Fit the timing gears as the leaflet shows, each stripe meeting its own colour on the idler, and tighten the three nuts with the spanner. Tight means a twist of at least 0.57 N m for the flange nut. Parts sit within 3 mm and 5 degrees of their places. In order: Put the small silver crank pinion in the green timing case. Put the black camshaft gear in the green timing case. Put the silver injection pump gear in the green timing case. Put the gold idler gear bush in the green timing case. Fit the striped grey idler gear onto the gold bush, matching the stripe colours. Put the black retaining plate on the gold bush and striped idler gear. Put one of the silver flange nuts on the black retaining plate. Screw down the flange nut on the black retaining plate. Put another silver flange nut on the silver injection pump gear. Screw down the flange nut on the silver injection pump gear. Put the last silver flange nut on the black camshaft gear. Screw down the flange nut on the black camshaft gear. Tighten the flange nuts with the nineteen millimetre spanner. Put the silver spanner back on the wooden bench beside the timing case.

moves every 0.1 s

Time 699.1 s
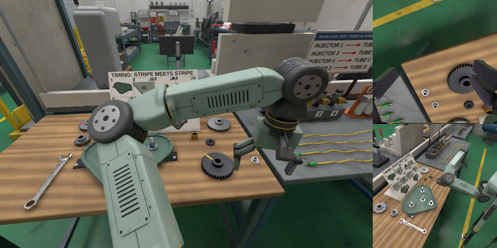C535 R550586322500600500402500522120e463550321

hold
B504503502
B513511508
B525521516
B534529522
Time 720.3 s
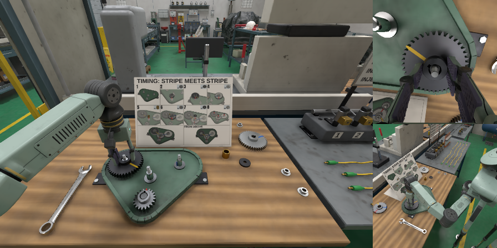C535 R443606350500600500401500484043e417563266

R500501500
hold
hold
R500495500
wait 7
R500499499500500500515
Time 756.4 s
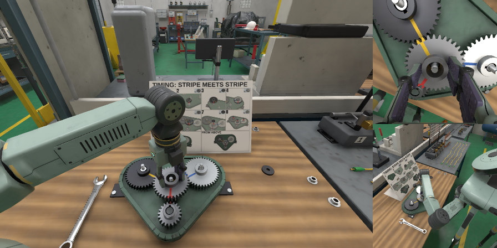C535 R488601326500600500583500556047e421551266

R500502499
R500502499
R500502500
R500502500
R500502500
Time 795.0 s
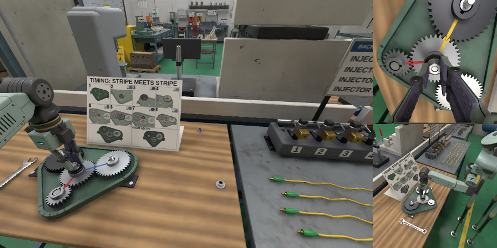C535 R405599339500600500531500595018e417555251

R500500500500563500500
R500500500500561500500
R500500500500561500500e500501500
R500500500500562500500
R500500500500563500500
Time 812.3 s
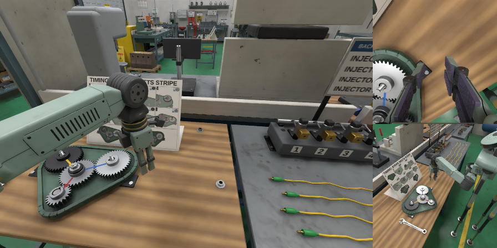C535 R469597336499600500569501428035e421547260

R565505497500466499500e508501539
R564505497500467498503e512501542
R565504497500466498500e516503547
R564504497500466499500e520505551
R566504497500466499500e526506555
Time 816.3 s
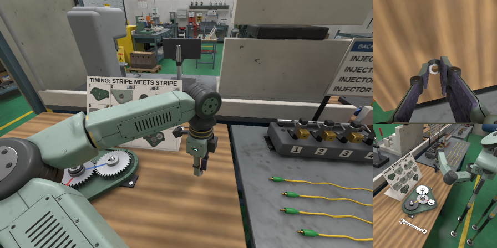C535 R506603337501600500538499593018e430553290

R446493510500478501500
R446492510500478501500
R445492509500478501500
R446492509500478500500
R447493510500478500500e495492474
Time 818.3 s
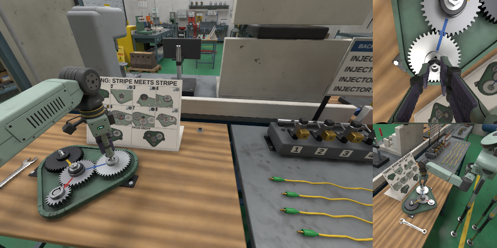C535 R431596351500600500438500578018e420550262

R501504500
R500505500
R500505500
R500505500
R500505500
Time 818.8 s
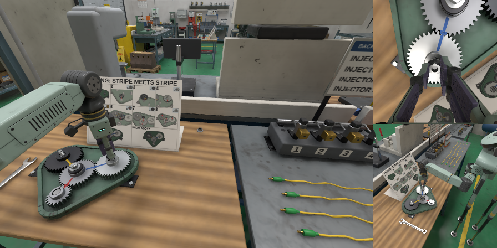C535 R431599351500600500438500578018e420551262

R500505500
R500505500
Re498505501
R500501501
hold
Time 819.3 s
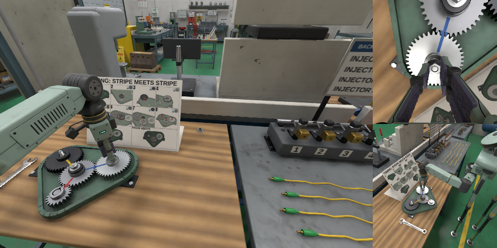C535 R431601350500600500438500578018e419553262

hold
R500501501500524500500
R500501501500549500500
R500501500500561500500
R500501500500561500500
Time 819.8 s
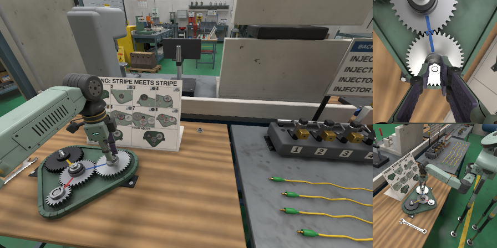C535 R431601350500600500488500599018e418556263

R500501500500562500500
R500501500500563500500e500501500
R500501500500562500500
R500501500500562500500e499503499
R500501500500562500500e500499499
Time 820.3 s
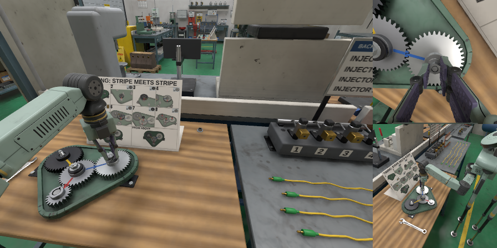C535 R431600350500600500584500555018e418559263

R500501500500562500500
R500501500500561500500e499504500
R500501500500561500500e501496499
R500501500500562500500
R500501500500561500500e499503499
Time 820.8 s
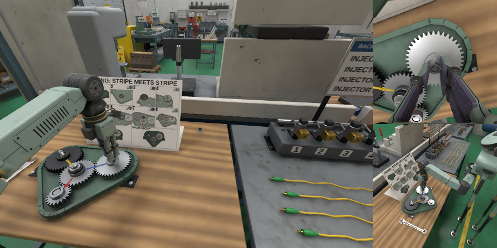C535 R431600351500600500586500449018e418558263

R500501500500560500500e500498498
R500501500500561500500
R500501500500561500500e499504501
R500501500500563500500e501497499
R500501500500561500500
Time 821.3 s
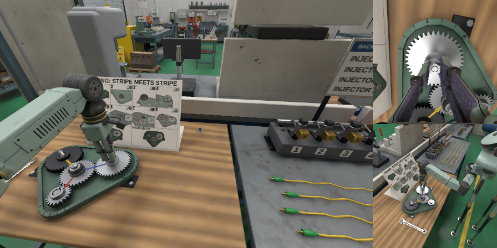C535 R431601350500600500493500400018e418558263

R500501500500561500500
R500501500500560500500e500498500
R500501500500560500500
R500501500500548500500e500500500
R500501500500535500500
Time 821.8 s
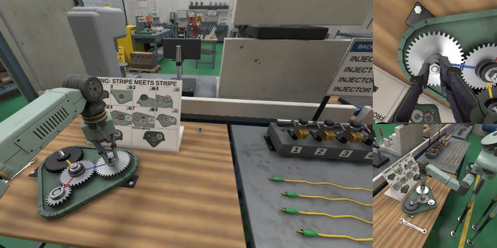C535 R431601350500600500411500455018e417559263

R500501500500522500500
R500501500500513500515
R500501500500507500508
hold
hold
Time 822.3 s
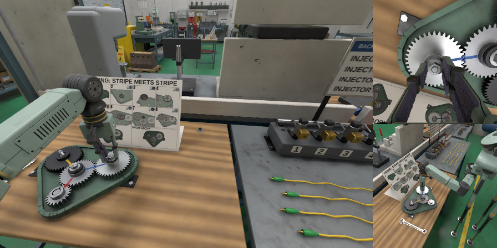C535 R431601350500600500403500477026e417560263

R500500500500495500500
R500500500500475500500
R500500500500452500500
R500499500500440500500
R500500500500439500500
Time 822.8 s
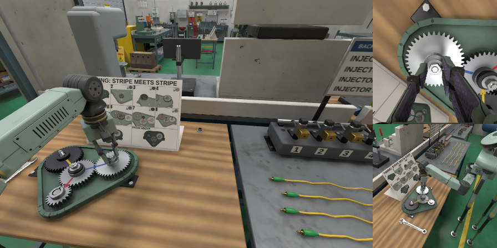C535 R431601350500600500430500428026e418557263

R500500500500438500500
R500500500500438500500
R500500500500438500500e506482497
R500500500500438500500e505485497
R500499500500439500500e501497499
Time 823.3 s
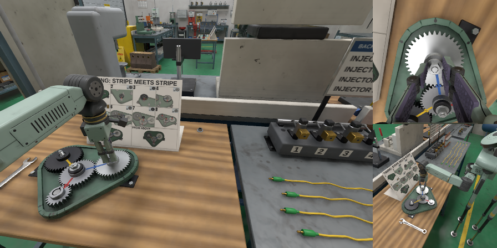C535 R431601350500600500535500406026e420549261

R500500500500438500500
R500500500500437500500e499503500
R500499500500439500500
R500500500501438500500e500500499
R500500500500438500500e500500499
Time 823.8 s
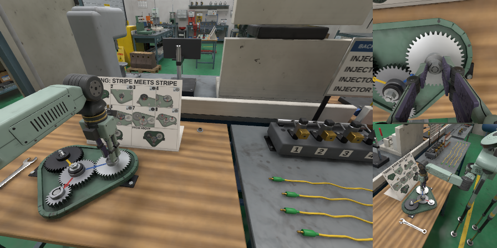C535 R431601350500600500600500491026e421548261

R500501500500439500500e500499500
R500500500500439500500e499502500
R500500500500438500500
R500500500500438500500e499503500
R500500500500437500500
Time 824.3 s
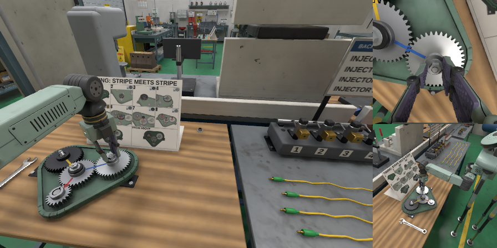C535 R431601350500600500552500585026e421549261

R500500500500438500500e499502500
R499500500500439500500e500500500
R500500500500439500500e501498500
R500500500500447500500e499503501
R501500500500456500500
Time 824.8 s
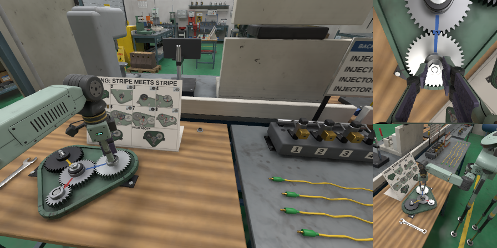C535 R431601350500600500450500586026e421549261

R500500500500474500500
R500500500500491500500
R500500500
hold
R500500500500500500489
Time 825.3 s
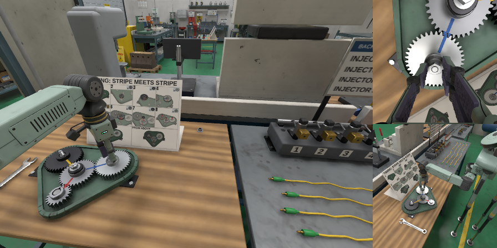C535 R431601350500600500431500572026e421548261

hold
hold
hold
R500500500500504500500
R500500500500525500500
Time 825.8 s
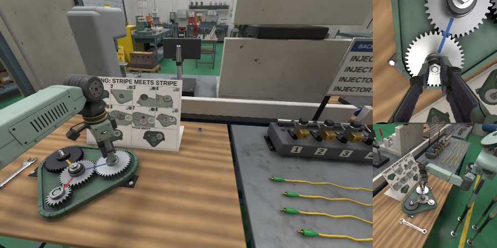C535 R431601350500600500435500576018e421548261

R500500500500548500500e494517503
R500500500500560500500
R500500500500561500500
R500500500500562500500
R499500500500562500500
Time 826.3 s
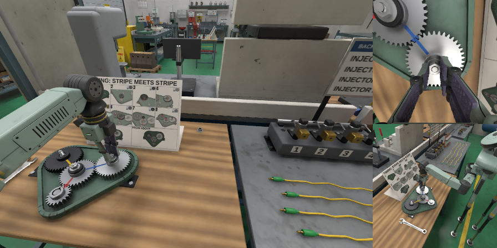C535 R431601350500600500536500593018e418556262

R499500500500562500500
R500500500500561500500e500500500
R500500500500562500500
R500500500500563500500
R500500500500561500500e501497500
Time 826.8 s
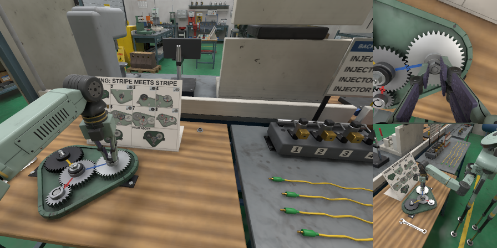C535 R431601350500600500598500520018e417560263

R500500500500562500500
R500500500500563500500e500500500
R500500500500563500500e501496499
R500500500500561500500
R500500500500562500500
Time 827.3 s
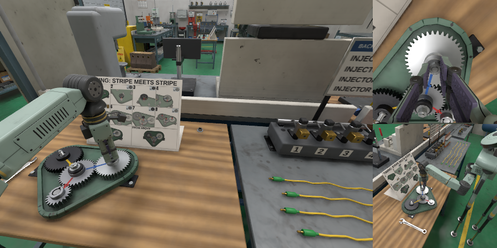C535 R431601350500600500551500414018e418558263

R500500500500562500500e500499500
R500500500500563500500e501495499
R500500500500562500500
R500500500500561500500e501497499
R500500500500562500500
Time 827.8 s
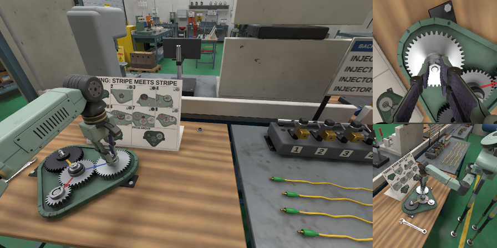C535 R431601350500600500445500417018e418558263

R500500500500559500500
R500500500500550500500
R500500500500538500500
R500500500500523500500
R500500500500514500514
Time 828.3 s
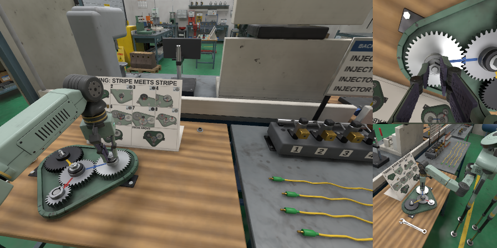C535 R431601350500600500404500472018e417562264

R500500500500507500508
hold
hold
R500500500500496500500
R500500500500476500500
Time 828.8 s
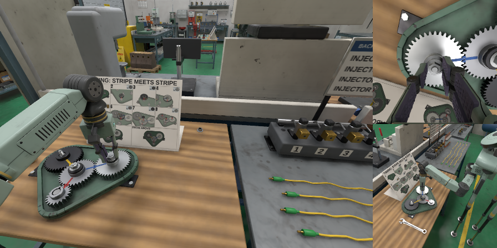C535 R431601350500600500404500471027e417562264

R500500500500453500500e502487496
R500500500500440500500
R500500499500438500500
R500500499500438500500
R500499500500438500500
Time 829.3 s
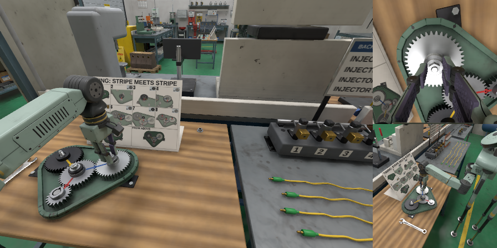C535 R431602350500600500479500402026e418556262

R500499500500437500500
R500500501501437500500
R500500500501438500500
R500500500500439500500e502496499
R500500500500438500500
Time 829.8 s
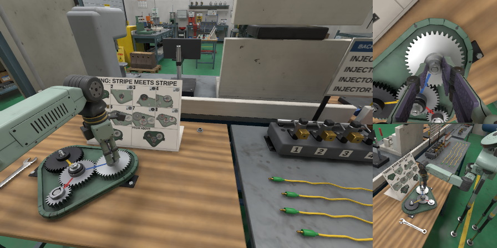C535 R431601351500600500579500438026e420549261

R500500500500437500500e500500500
R500499500500437500500e500499499
R500500500500437499500e500500500
R499501500500438500500e499502500
R500500500500438500500
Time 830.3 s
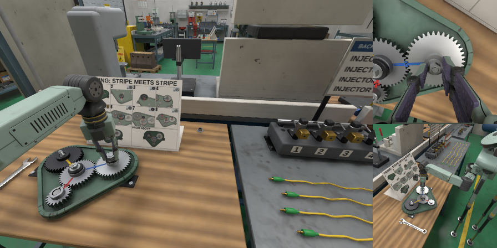C535 R431602350500600500589500545026e420549261

R500500500500437500500e499502500
R500499500500438500500
R500500500500439500500e499504500
R500500499500438500500e500501500
R500501500500439500500e499502500
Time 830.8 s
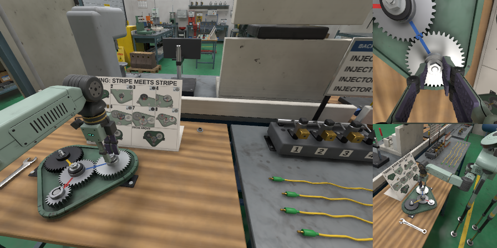C535 R431601350500600500499500600026e420549261

R500500500500438500500e500500500
R500500500500446500500
R500500500500456500500
R500499500500475500500
R500500500500490500500
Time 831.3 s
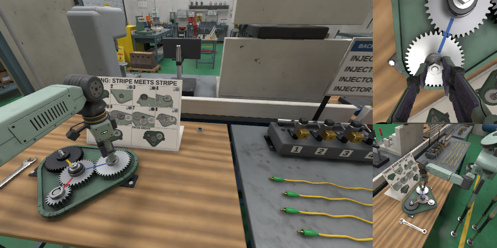C535 R431601350500600500431500573026e422546261

hold
hold
R500500500500501500489
hold
hold
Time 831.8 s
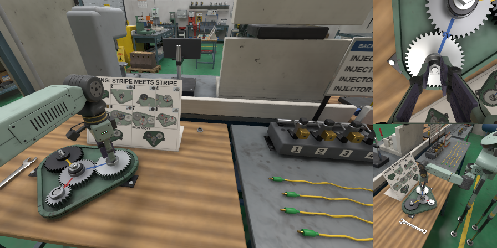C535 R431601350500600500431500572019e422546261

hold
hold
R500500500500500500496
R500500500500504500500
R500500500500525500500
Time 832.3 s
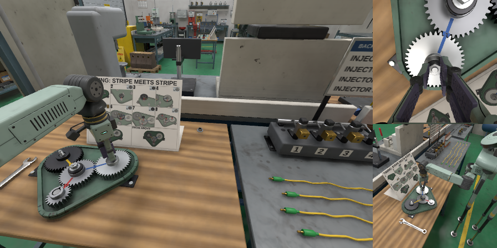C535 R431601350500600500435500576018e422546261

R500500500500547500500e493517502
R500500500500559500500
R500500500500561500500
R500500500500562500500
R500500500500561500500
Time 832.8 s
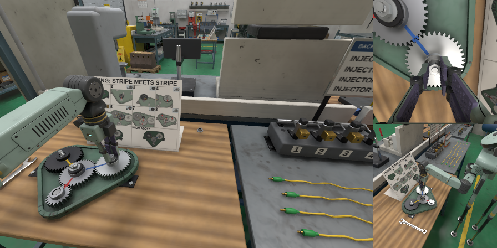C535 R431602350500600500536500593018e418555262

R500500500500563500500
R500500500500562500500
R500500500500562500500e500501501
R500500500500561500500
R500500500500562500500
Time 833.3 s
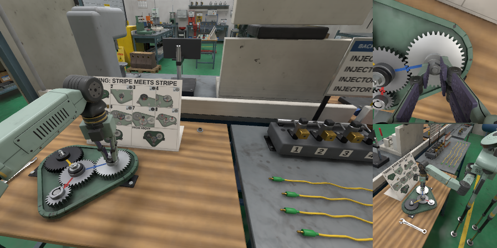C535 R431602350500600500600500508018e417559263

R500500500500562500500e501496500
R500500500500562500500
R500500500500561500500
R500500500500561500500e501496499
R500500500500562500500
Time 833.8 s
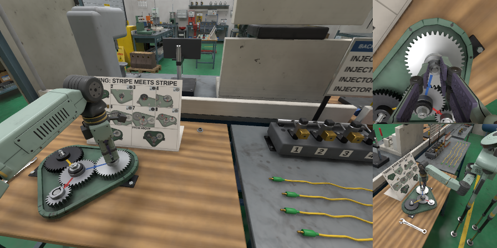C535 R432602350500600500551500414018e417559263

R500500500500562501500
R500500500500562500500e500499499
R500500500500562500500e501495498
R500500500500562500500
R500500500500562500500e500500500
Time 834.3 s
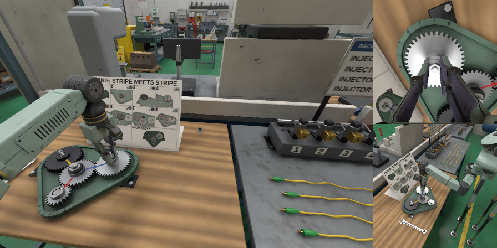C535 R431602350500600500444500417018e417559263

R500500500500559500500e501496499
R500500500500549500500
R500500500500537500500
R500500500500524500500
R500500500500515500515
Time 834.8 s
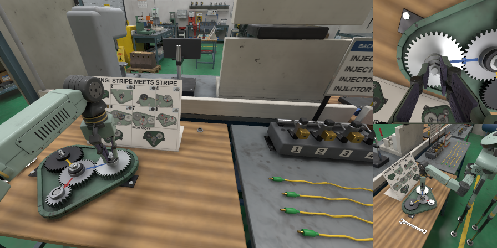C535 R431602350500600500404500473018e417560263

R500500500500507500508
hold
hold
R500500500500495500500
R500500500500475500500
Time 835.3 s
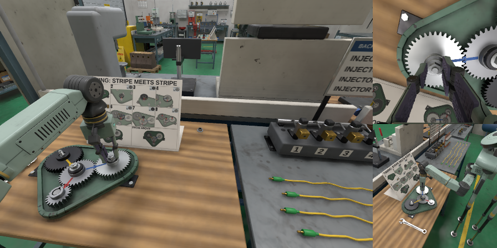C535 R431602350500600500404500471026e417560263

R500500500500452500500
R500500500500440500500
R500499500500438500500
R500500500500438500500e505482497
R500500500500439500500
